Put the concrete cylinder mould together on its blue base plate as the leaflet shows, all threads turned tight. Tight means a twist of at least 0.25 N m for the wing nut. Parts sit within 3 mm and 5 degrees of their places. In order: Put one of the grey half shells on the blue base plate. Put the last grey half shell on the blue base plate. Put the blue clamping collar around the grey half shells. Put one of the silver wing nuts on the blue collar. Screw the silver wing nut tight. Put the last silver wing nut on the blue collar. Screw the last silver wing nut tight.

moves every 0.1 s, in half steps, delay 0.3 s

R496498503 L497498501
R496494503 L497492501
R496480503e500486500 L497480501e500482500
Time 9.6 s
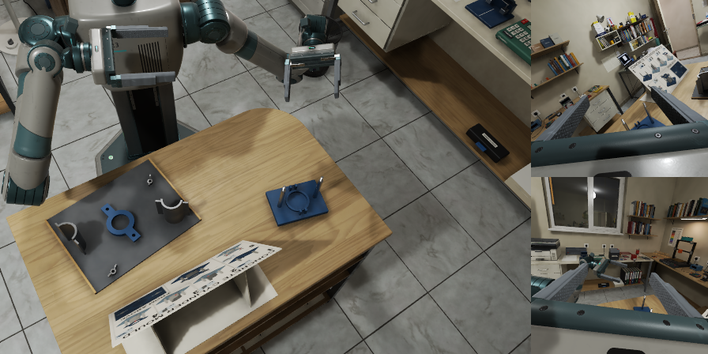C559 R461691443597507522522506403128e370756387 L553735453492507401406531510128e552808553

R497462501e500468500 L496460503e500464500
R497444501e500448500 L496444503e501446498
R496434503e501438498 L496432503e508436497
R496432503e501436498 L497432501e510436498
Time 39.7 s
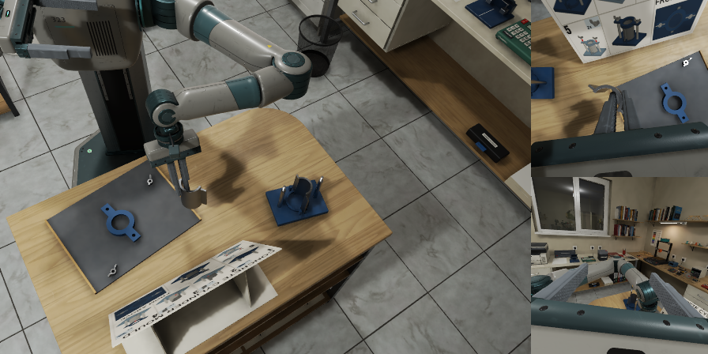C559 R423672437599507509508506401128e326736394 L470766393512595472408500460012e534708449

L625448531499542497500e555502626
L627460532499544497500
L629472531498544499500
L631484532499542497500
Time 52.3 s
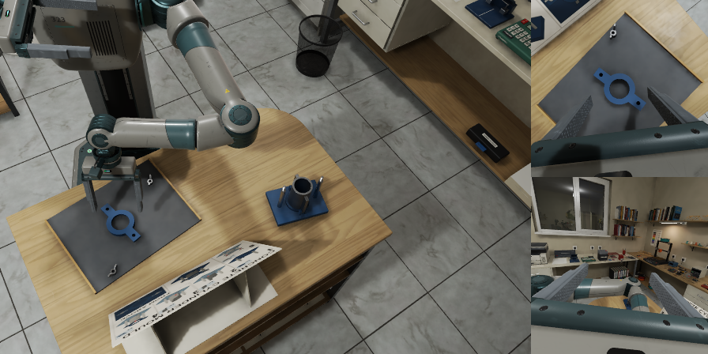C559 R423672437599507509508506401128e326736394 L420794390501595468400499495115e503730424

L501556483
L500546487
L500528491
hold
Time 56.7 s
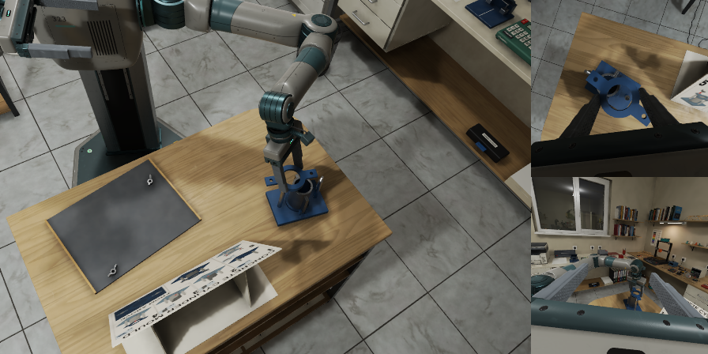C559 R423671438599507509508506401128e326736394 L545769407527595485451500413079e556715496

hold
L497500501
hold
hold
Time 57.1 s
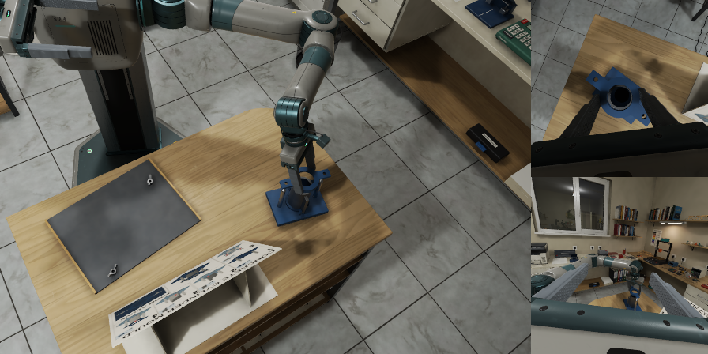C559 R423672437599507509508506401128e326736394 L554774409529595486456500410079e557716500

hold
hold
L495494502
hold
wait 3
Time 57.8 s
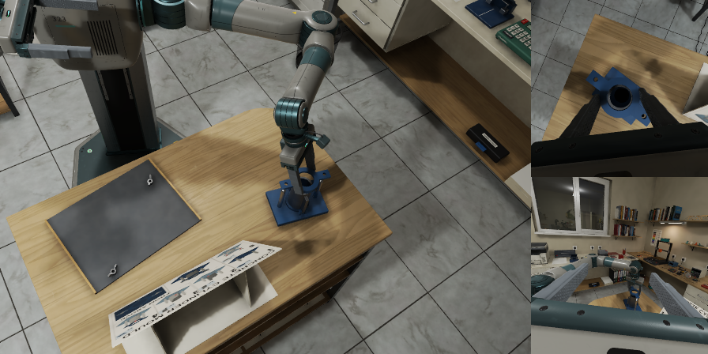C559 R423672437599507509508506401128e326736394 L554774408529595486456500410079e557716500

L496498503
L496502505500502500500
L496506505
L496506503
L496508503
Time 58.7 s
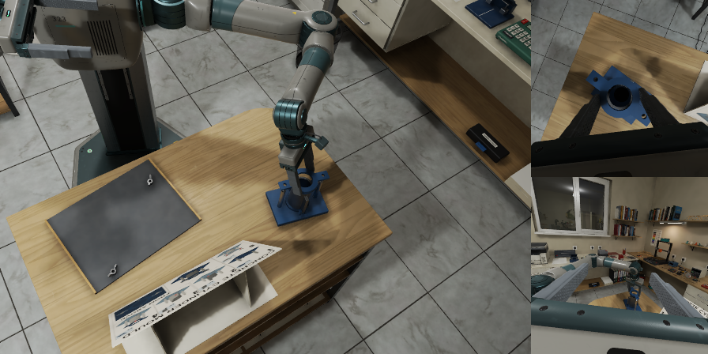C559 R423672438599507509508506401128e326736394 L553776409529595486455500411079e557716500

L496508503
L496508503
L497508501
L497508501
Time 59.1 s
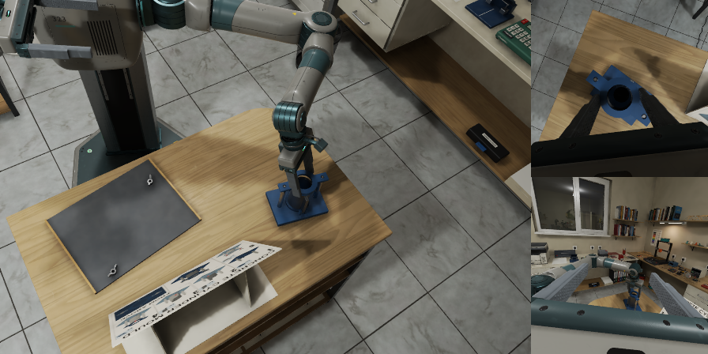C559 R423672437599507509508506401128e326736394 L553779409529595486455500411079e557717500

L497508501
L498508504
L498508504
L498508504
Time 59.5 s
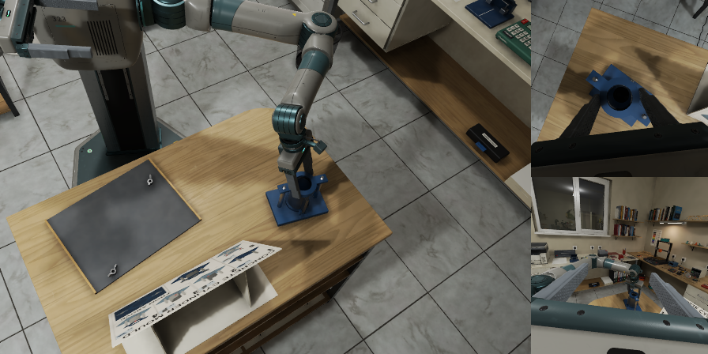C559 R423672437599507509508506401128e326736394 L553781409529595486455501411079e557717500

L497508501
hold
L497496501
hold
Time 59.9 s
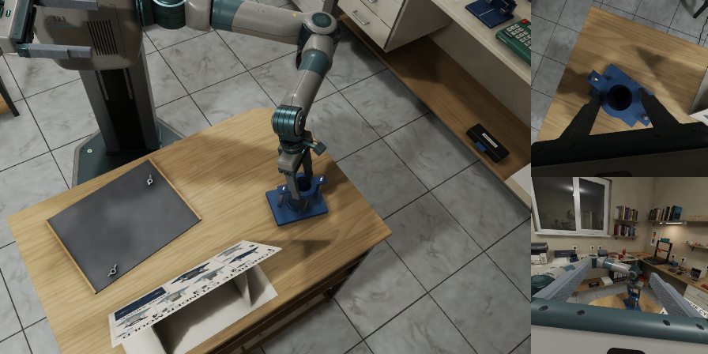C559 R423671438599507509508506401128e326736394 L553782409529595486455500411080e557718500

hold
hold
hold
hold
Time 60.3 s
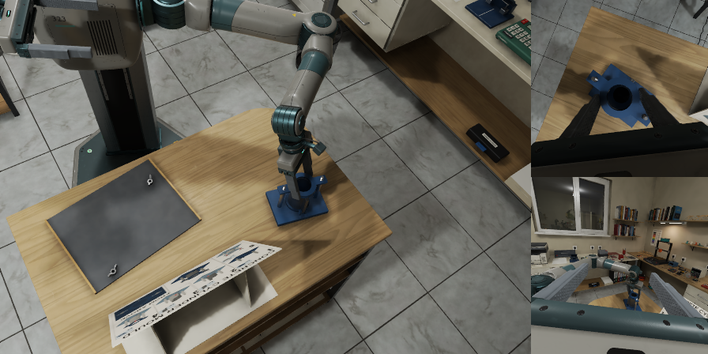C559 R423672437599507509508506401128e326736394 L553782409529595486455500411080e557718500

L496498503500500500514
hold
hold
hold
L499496502
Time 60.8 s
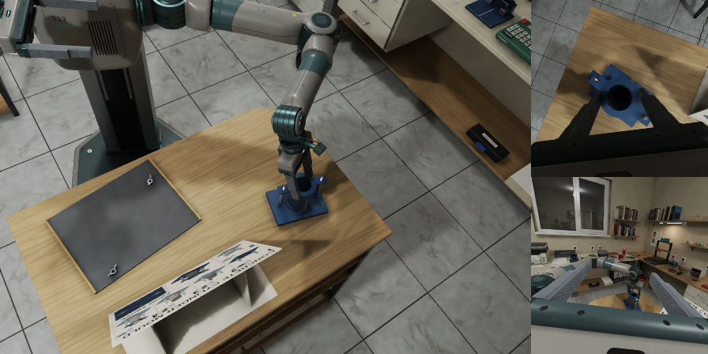C559 R423672438599507509508506401128e326736394 L553782409529595486455500411093e557718500

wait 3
L497472501
L496446500
L483418494
L466408488501500503497
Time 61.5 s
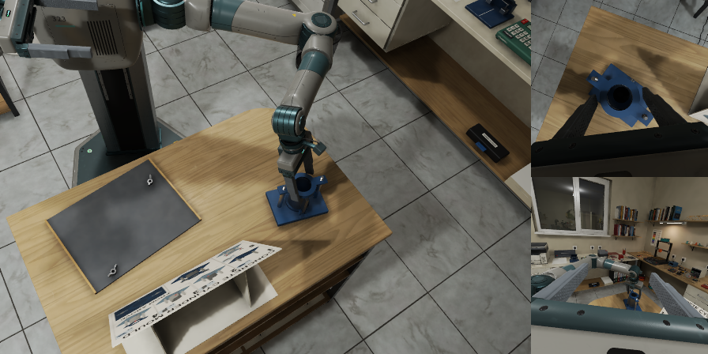C559 R423672438599507509508506401128e326736394 L553782409529595486455501411093e557718500

L435420473503498504500
L408444460504498506500
L385470449504498506500e474490401
L374488444505498507497e468492391
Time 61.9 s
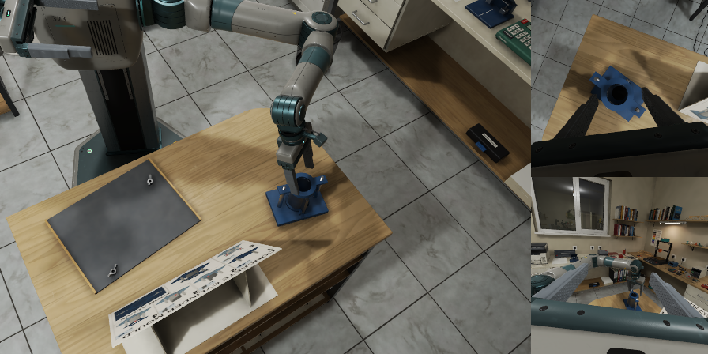C559 R423671438599507509508506401128e326736394 L550770407528595486455500411091e557716499

L370496442505498509500e462494389
L367498443505498509500e455498385
L367498443503498508500e450500387
L366502442503500508496e445498392
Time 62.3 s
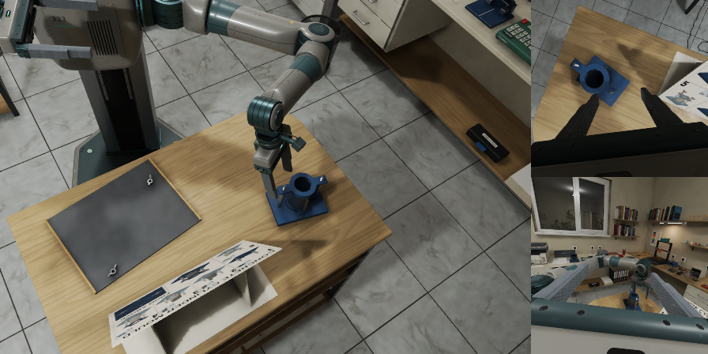C559 R423672437599507509508506401128e326736394 L532765399525596489456501410087e553714484

L366506442503500508500e442506395
L368512442503500508500e435510396
L370518442503498508500e427512397
L369526444503498508496e425514402
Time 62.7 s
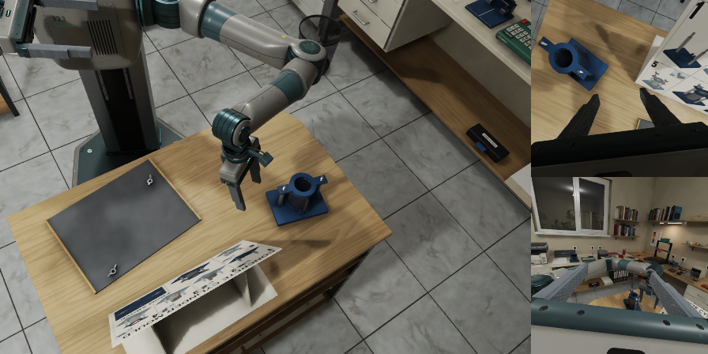C559 R423672438599507509508506401128e326736394 L510765389520598491457501410083e546713466

L371534445502498510500
L373540446502498510500
L376546445502498510500
L376550445503498508497
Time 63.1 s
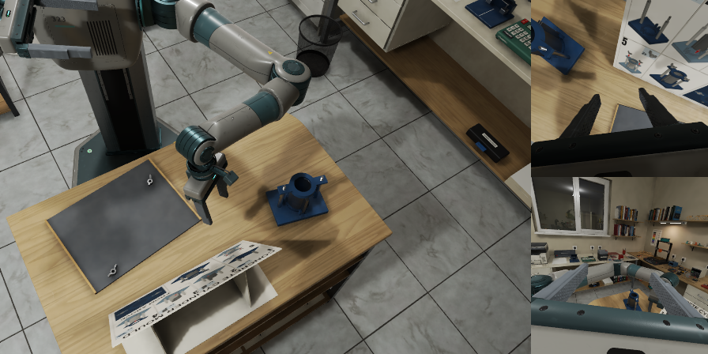C559 R423672437599507509508506401128e326736394 L488769379516599493458501409079e534714449

L376552445503500508500
L377552448503500508500
L377552446502498510500
L379552447500498509496
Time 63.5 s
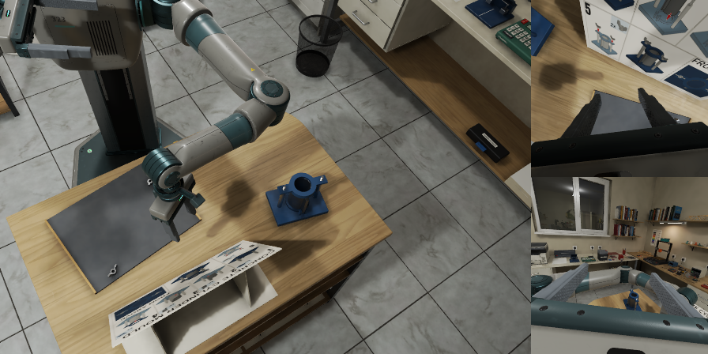C559 R423672437599507509508506401128e326736394 L467777369511599496459501409076e520719435

L379552447501498507500
L379552447501500507500
L385550449501498507500
L394546454500498509497
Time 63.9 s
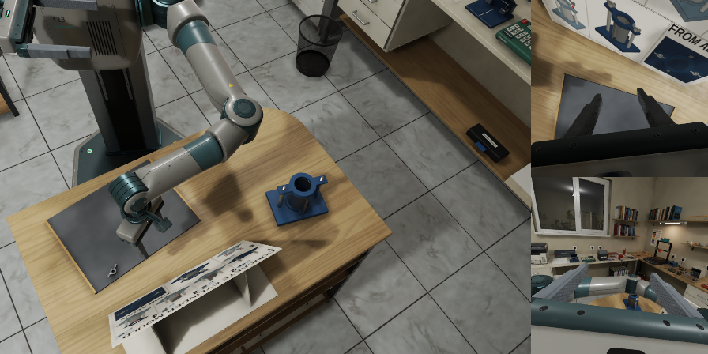C559 R423672437599507509508506401128e326735394 L446786360506600498460501408072e504724423

L415534464
L438524472499500506500
L465514485
L486506493499500502500
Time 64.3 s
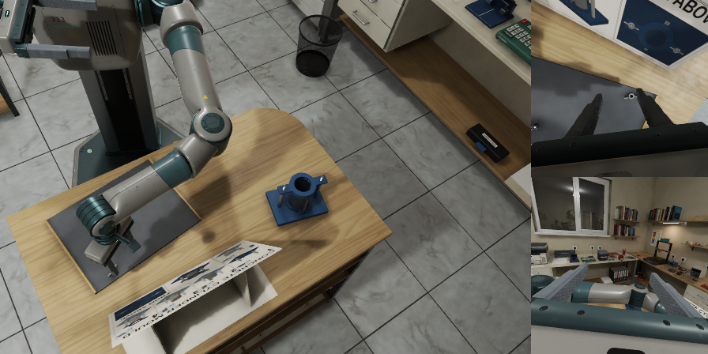C559 R422672437599507509508506401128e326735394 L427795351502600500461501408069e485729416

hold
hold
hold
hold
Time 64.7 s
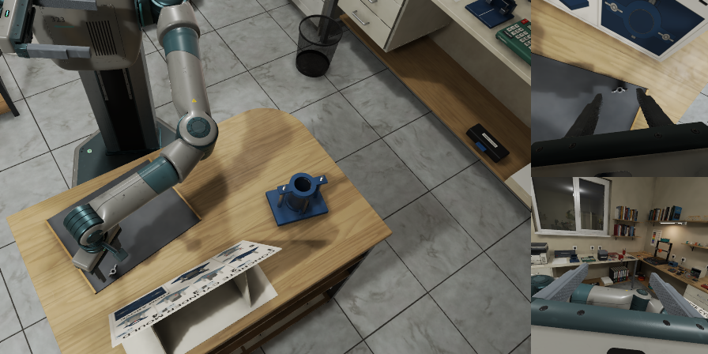C559 R422671437599507509508506401128e326735394 L421798349500600501461501408069e476731413

hold
hold
L503498504
hold
L503498504
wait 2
L501508503500502500489
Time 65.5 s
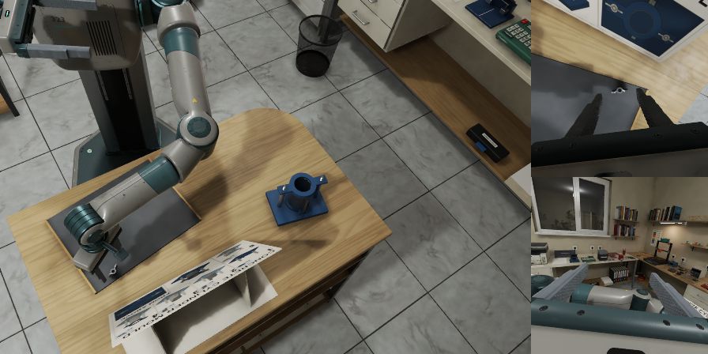C559 R422671437599507509508506401128e326735394 L421798349500600500461500408069e477731413

L502522501500502500482
L502538501
L500546500
L499544502498502499500
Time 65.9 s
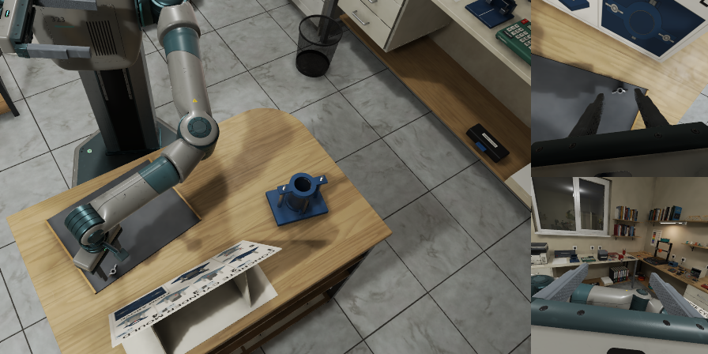C559 R422671437599507509508506401128e326735394 L421798349500600500460500408051e477731414

L499536502
L501520503
hold
L501502503
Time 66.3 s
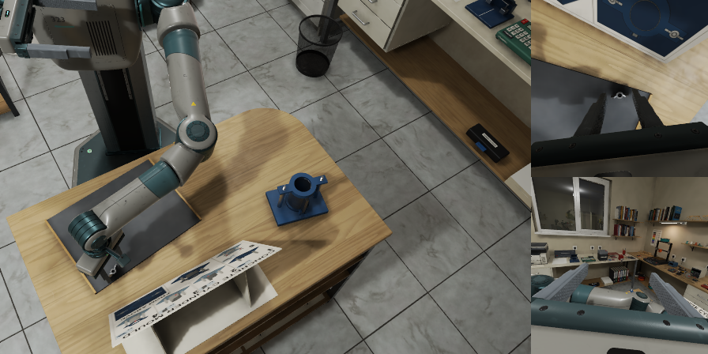C559 R422672437599507509508506401128e326735394 L421806348500600500459500409051e476735414

L501500503500500500460
L501498503500500500460
L501498503500500500460
hold
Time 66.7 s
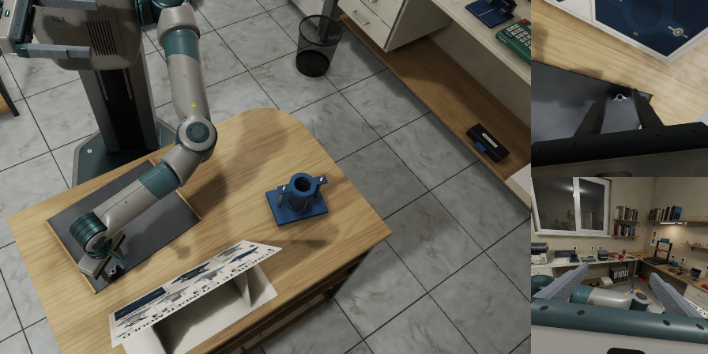C559 R422671437599507509508506401128e326735394 L422808348500600500459500409051e476736414

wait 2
L499472502497496501500
L502446501495490502500
L517412506489484504500
L536398517488480503500
L565400531485478504500
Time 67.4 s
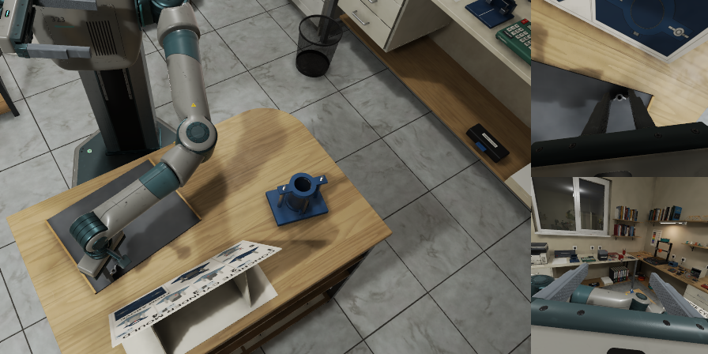C559 R422672437599507509508506401128e326735394 L422808349500600500459500409037e476736414

L591414541485478504500
L609428550486476502500
L616436553486476502500
L620438555487476500500
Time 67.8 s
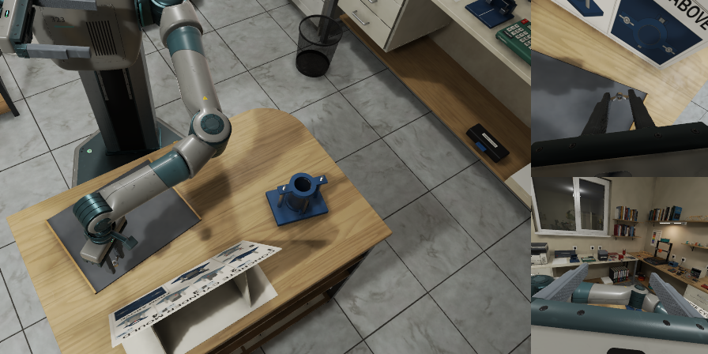C559 R422671437599507509509506401128e326735394 L426792350499600492469492405037e487730416

L620438555487478500500e615470575
L620438555487478500500
L620440555487478498500
L621446558489476499500
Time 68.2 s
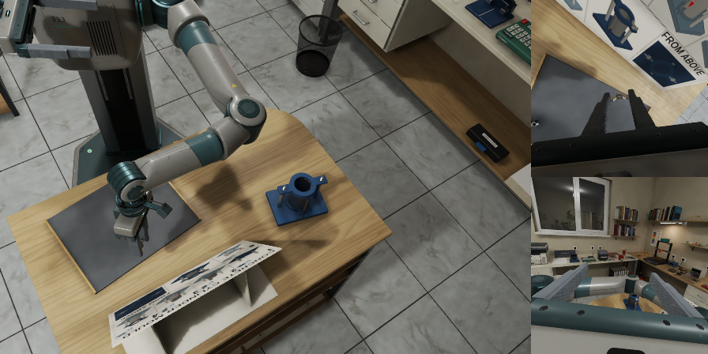C559 R423672437599507509508506401128e326736394 L445781358499598482483482403037e508726426

L623450559492474498500
L625458562496472498500
L627466563501470498500
L628476566506468501500
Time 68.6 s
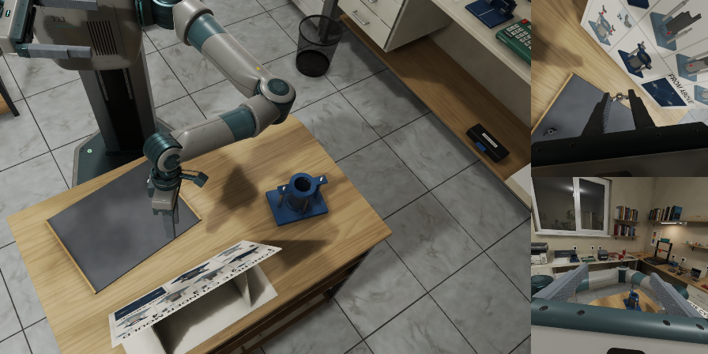C559 R423671438599507509509506401128e326736394 L466771367502597474495474403037e526721440

L627484568510466503500
L629494568515464505500e550490581
L626500569517464506500e544490579
L626502569518464509500
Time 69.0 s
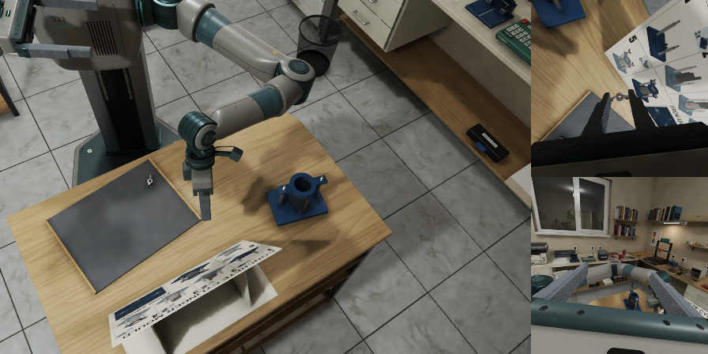C559 R423672438599507509508506401128e326736394 L487765377507596474512473404037e539719455

L624504570518464509500
L624502570517462510500
L622504569517464510500
L611508564517466510500
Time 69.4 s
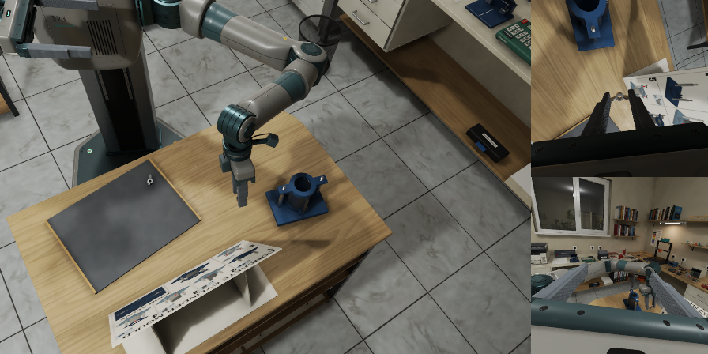C559 R423672438599507509508506401128e326736394 L509765388507598484532483407037e548717470

L596514555514472509500
L564526537510480507500
L536532522
L513526511502494501500
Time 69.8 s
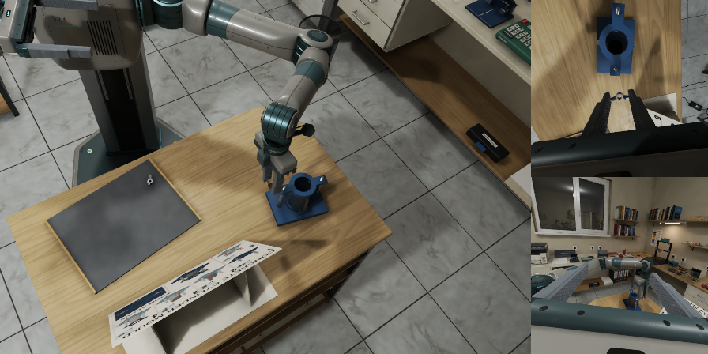C559 R423671438599507509508506401128e326736394 L530766400503600495552494415037e553717482

hold
L499502502
hold
hold
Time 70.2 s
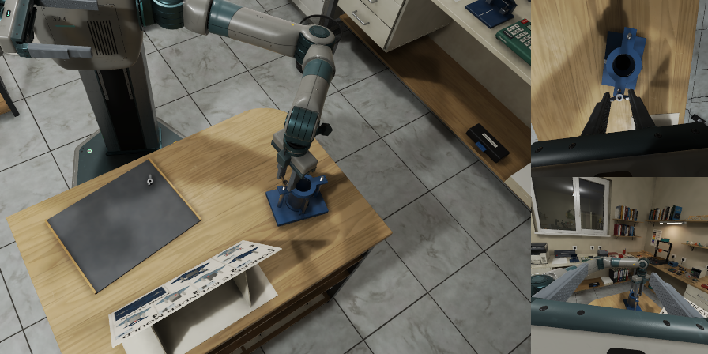C559 R423672438599507509508506401128e326736394 L539771404500600500560500420037e554718487

hold
hold
L495496502
L493496501
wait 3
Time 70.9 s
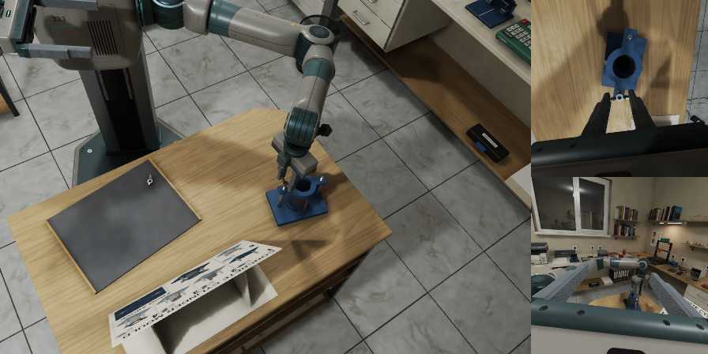C559 R423672437599507509508506401128e326736394 L539772404500600500560500420037e554719487

hold
L499498502
L499502502
L501506503
L499510502
L499510502
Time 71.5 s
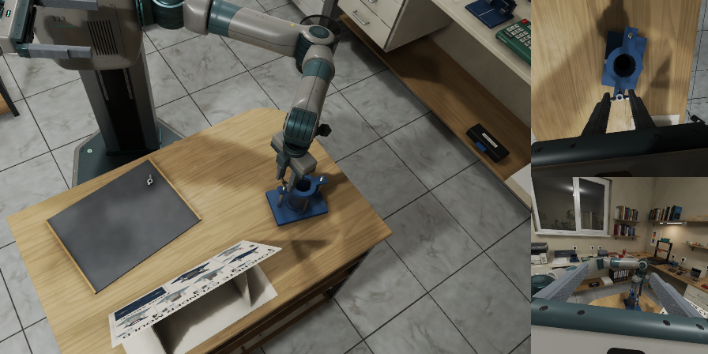C559 R423672438599507509508506401128e326736394 L539772404500600500560500420037e554719487

L496512503
L496512503
L497496501
L497492501
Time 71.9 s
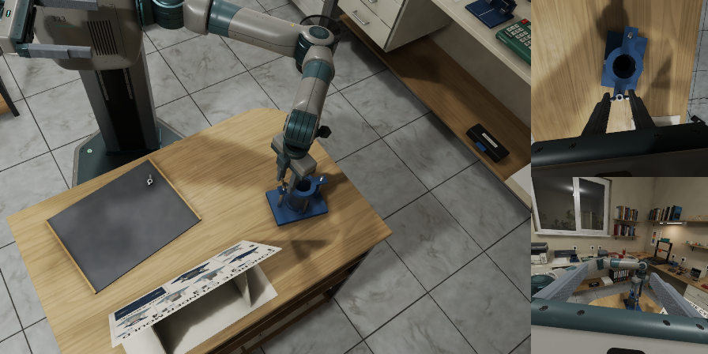C559 R423672438599507509508506401128e326736394 L539774404500600500560500420037e554719487

hold
hold
hold
hold
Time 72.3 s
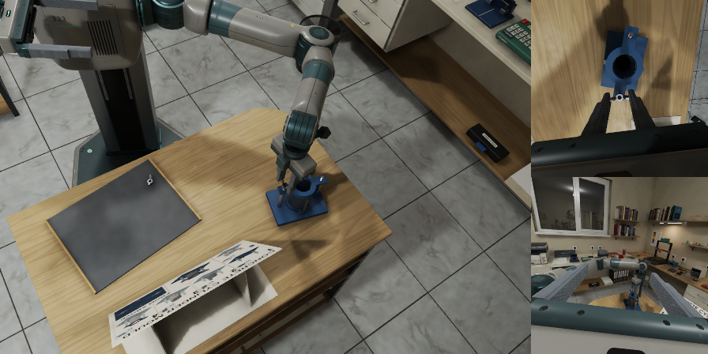C559 R423672438599507509508506401128e326736394 L539774404500600500560500420037e554719487

hold
L499498502
L498500504
L497502501
L498504499
L500504500
L499504502
L500504504
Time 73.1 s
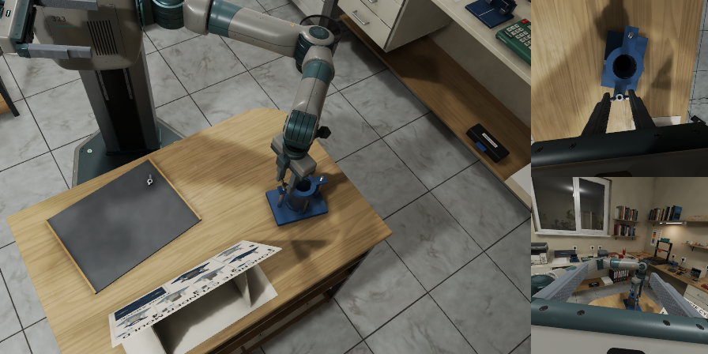C559 R423672437599507509508506401128e326736394 L539775404500600500560500420037e554719488

L497504505
L496504505
L494502504
L493504501
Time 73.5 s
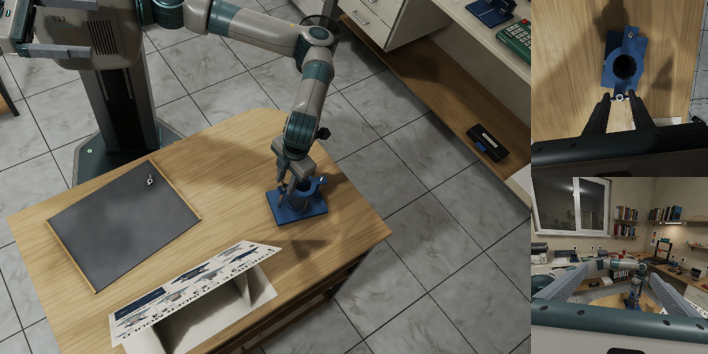C559 R423672438599507509508506401128e326736394 L539776404500600500560500420037e554720488

L494504499
L494504499
L496502498
L498502499
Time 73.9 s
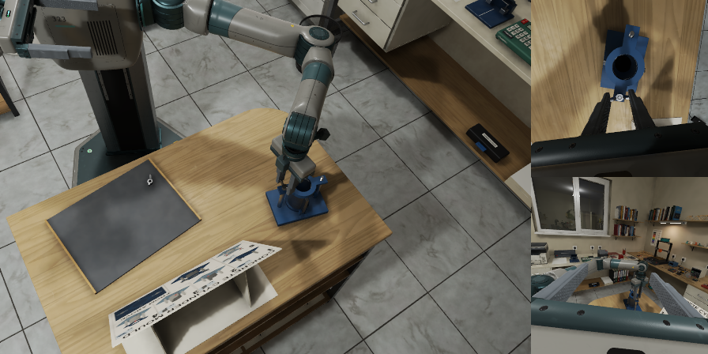C559 R423672437599507509508506401128e326736394 L539777404500600500560500420037e554720488

L500502500
L499502502
hold
L496502503
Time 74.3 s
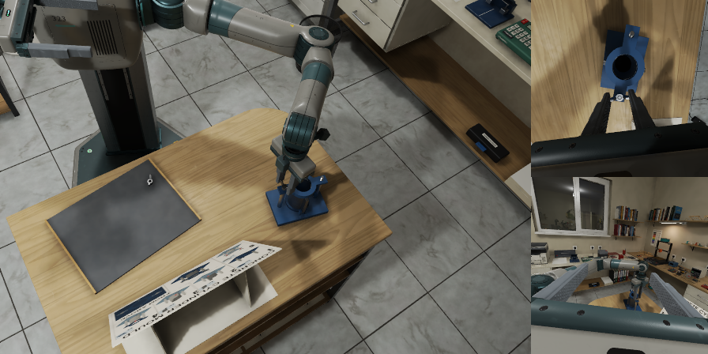C559 R423671438599507509508506401128e326736394 L539777404500600500560500420037e554720488

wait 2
L497502501500508500500
L497504501500546500500
L497504501500588500500
L496504503500620500500
L496504503500634500500
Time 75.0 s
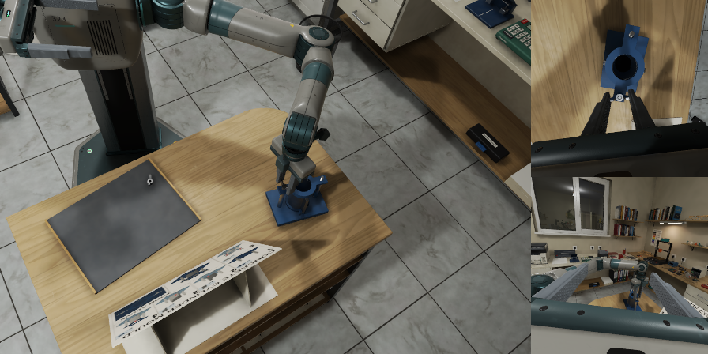C559 R423672438599507509508506401128e326736394 L539777404500600500560500420037e554720488

L496504503500638500500
L496504503500640500500
L496504505500638500500e500498500
L496504505500638500500
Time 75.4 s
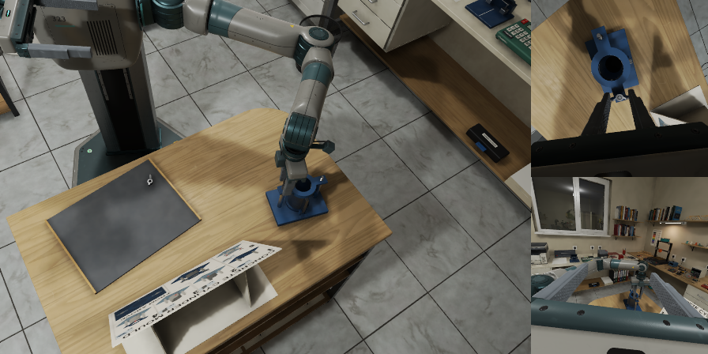C559 R423672437599507509508506401128e326736394 L539777404500600500506500400037e554720488

L496504505500638500500
L497504505500632500511
L497504505500596500500
hold
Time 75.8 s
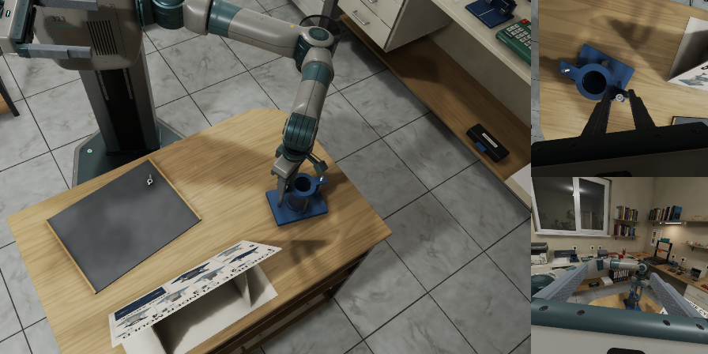C559 R423672437599507509508506401128e326736394 L539777404500600500433500426037e554720488

hold
hold
hold
hold
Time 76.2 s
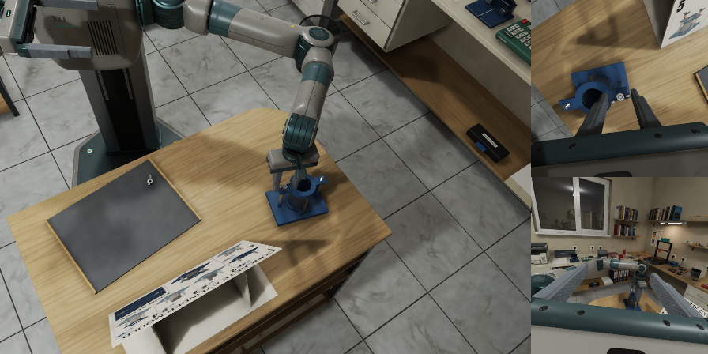C559 R423672438599507509508506401128e326736394 L539778404500600500403500477048e554720488

hold
L503490484500490500500
L503486466500482500500
L486486447500474500500
L462492444500470500500
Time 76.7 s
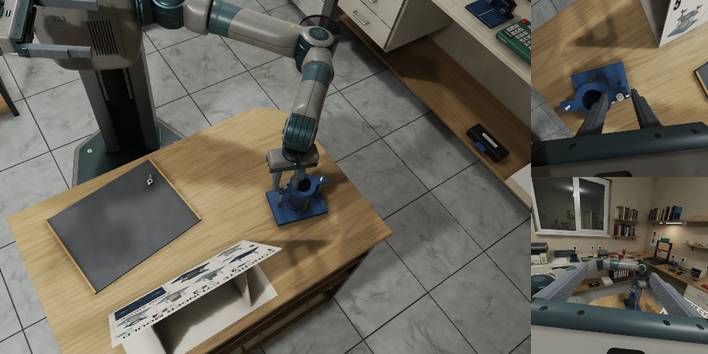C559 R423671438599507509508506401128e326736394 L539778404500600500402500478048e554720488

L441496465501470498500
L432496494501470498500
L440496533500470500500
L455496561498470499500e514496540
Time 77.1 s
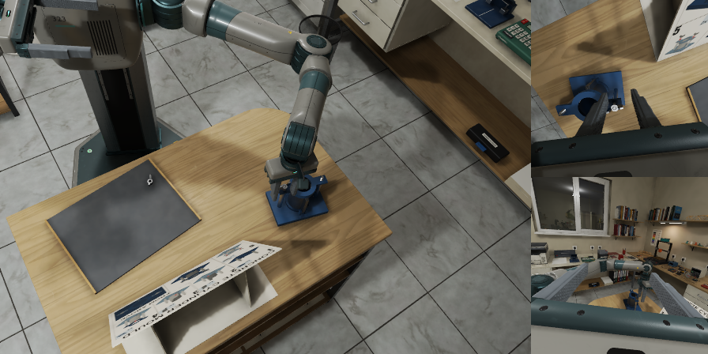C559 R423672437599507509508506401128e326736394 L536776396499600500407499464048e552721480

L489498570499470502500e520492556
L519498562500470500500
L551500527502470501500
L571498492502470501500
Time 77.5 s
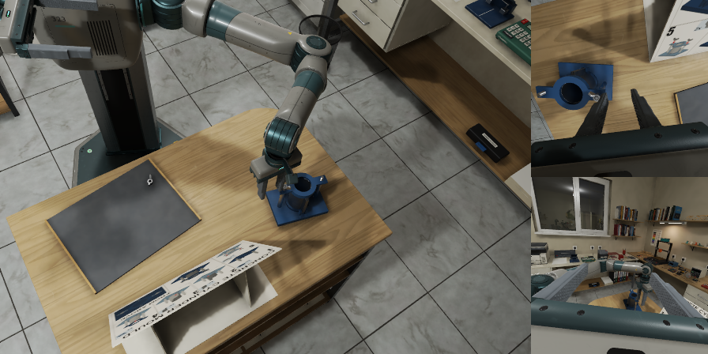C559 R423671437599507509508506401128e326736394 L527776401500600499414500449048e552721480

L568498455502470501500
L550498433500470500500
L512498428500470500500
L475498441499470497500
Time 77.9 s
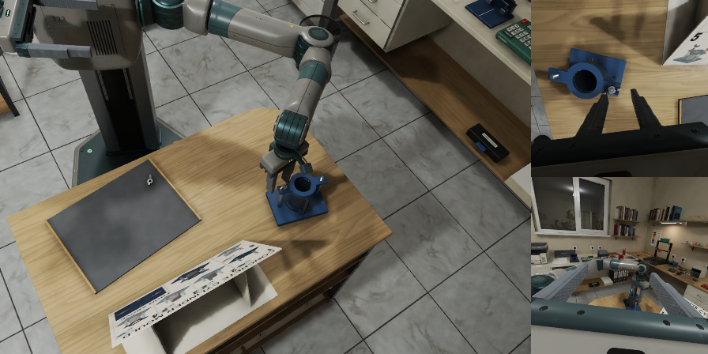C559 R423671438599507509508506401128e326736394 L535776404499600500425500434048e554720487

L443496475499472497500
L428496508499472497500
L440496542498472499500
L462498562500470500500
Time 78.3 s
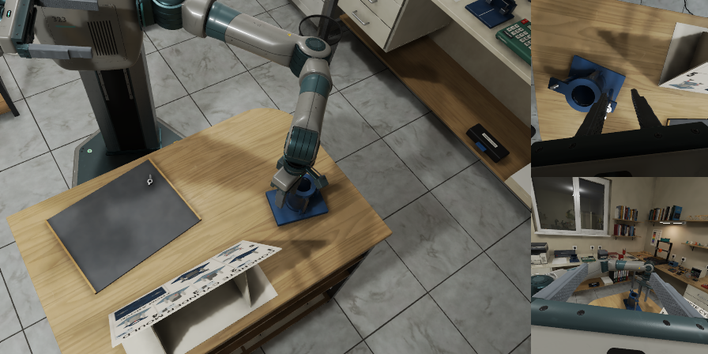C559 R423672437599507509508506401128e326736394 L538776394499600501438500422048e551721478

L508498562500470500500
L545498546501470503500
L574500513501470503500
L584500482502470501500
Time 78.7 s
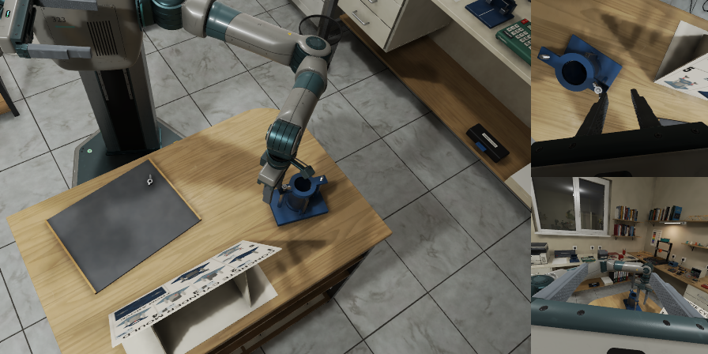C559 R423672437599507509508506401128e326736394 L529776399501600499451500413047e552721480

L566500454501470498500e487496458
L534498439501470498500
L486496442499470497500
L449496458499470497500
